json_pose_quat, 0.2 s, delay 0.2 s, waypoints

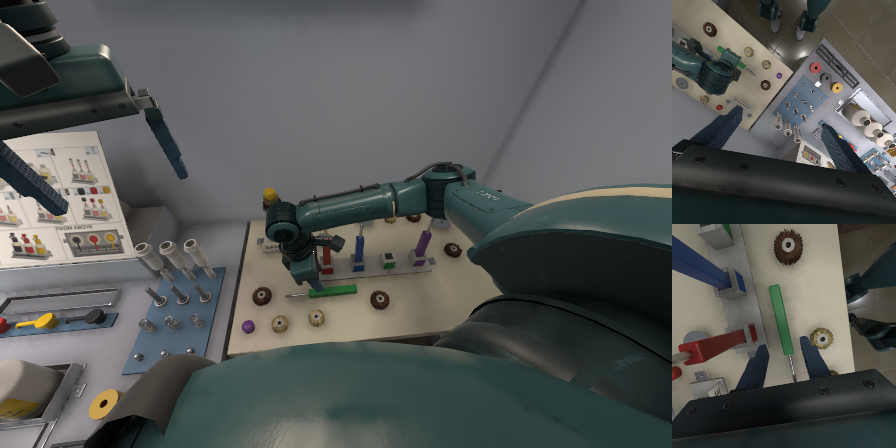R 389 -168 89, -11 -23 -97, -91 42 1, 44. L 414 49 448, 0 0 -100, 0 100 0, 110. Base. Head -31 47. Camera 97 -41 620, 58 -35 -73, -52 -85 0
{"right": {"position": [0.389, -0.168, 0.089], "rotation": [0.111, 0.536, -0.834, 0.066], "gripper": 0.044}, "left": {"position": [0.414, 0.049, 0.448], "rotation": [0.000, 0.000, -1.000, 0.000], "gripper": 0.110}, "base": [0.000, 0.000, 0.000], "head": [-0.547, 0.822]}

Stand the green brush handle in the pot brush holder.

{"right": {"position": [0.389, -0.168, 0.083], "rotation": [0.107, 0.529, -0.839, 0.065]}, "left": {"position": [0.414, 0.050, 0.448]}, "head": [-0.544, 0.819]}
